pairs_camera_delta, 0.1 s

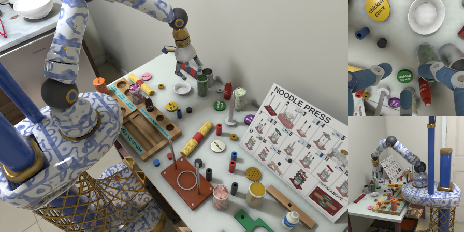R 69 -183 1062, 22 66 72, 76 -58 30, 40, tips 0 -30 146, 23 13 145, -24 14 145. Base. Camera 878, -10 -63 -77

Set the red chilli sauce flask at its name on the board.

position x=+54 y=-3 z=+0 rotation rx=-0.5 ry=+1.4 rz=-1.2 grip=+7 thumb thumb_x=+0 thumb_y=-2 thumb_z=+1 index index_x=+4 index_y=+3 index_z=+1 middle middle_x=-4 middle_y=+2 middle_z=+1 | base forward=+0 left=+0 turn_left=+0.0
